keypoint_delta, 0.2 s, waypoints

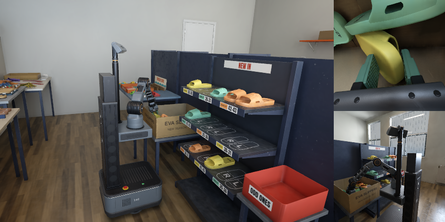R -111 697 2308, 27 95 19, -90 31 -31, 42. Base. Camera 1375, 1 27 96, 100 -3 0

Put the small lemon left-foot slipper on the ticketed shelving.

R506465498490504496503498501 B500500500
